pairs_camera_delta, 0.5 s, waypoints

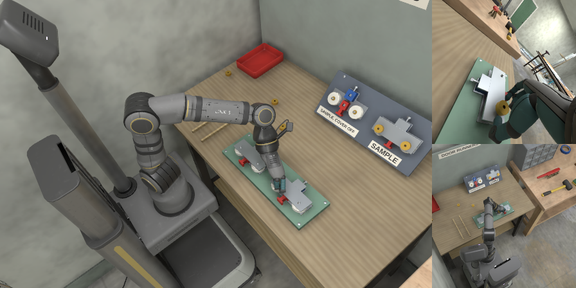R 182 114 975, 17 61 77, 15 76 -63, 24, tips 13 14 91, 13 65 91, 6 37 62. Base. Camera 891, -17 -61 -77

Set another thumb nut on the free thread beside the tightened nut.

position x=-2 y=-8 z=-10 rotation rx=+0.1 ry=+0.0 rz=+0.2 grip=+5 thumb thumb_x=+0 thumb_y=-3 thumb_z=+0 index index_x=+0 index_y=+3 index_z=+0 middle middle_x=+0 middle_y=+0 middle_z=-1 | base forward=+0 left=+0 turn_left=+0.0
